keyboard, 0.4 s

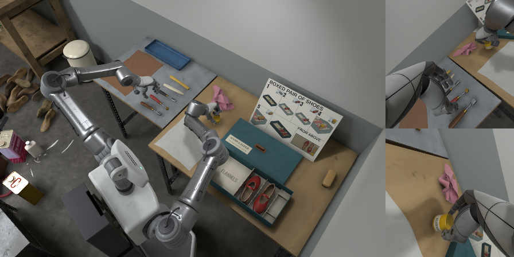R 76 1446 1009, 42 89 -20, 42 0 91, 23, tips 14 22 134, 17 75 135, 7 48 76, -10 44 68. L -290 1299 1083, 1 100 0, -78 1 -63, 45, tips 14 -20 134, 25 -81 135, 6 -81 135, -11 -82 131. Base. Camera 1493, -4 84 55, 100 4 0

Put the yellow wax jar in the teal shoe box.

R> d8 r80 s20 e2 x15 index 0 -1 -1 middle 0 0 -4 ring 0 1 -4
